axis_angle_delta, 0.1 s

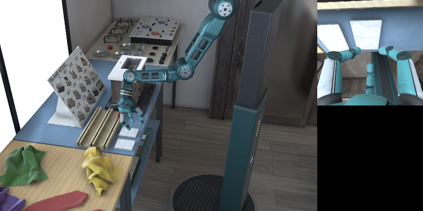R 381 283 59, -27 -8 -96, -24 -96 15, 52, tips 0 -35 153, 29 17 152, -29 17 153. Base. Camera -398 1543 1120, 38 -75 -54, -89 -46 1

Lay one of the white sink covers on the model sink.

position: 0.1 0.8 -0.2; rotation: 0.72 -0.31 0.62 1.0; gripper: 8.5; thumb: 0.0 -1.8 0.0; index: 1.7 1.0 0.0; middle: -1.7 1.0 0.0
base: 0.0 0.0 0.0
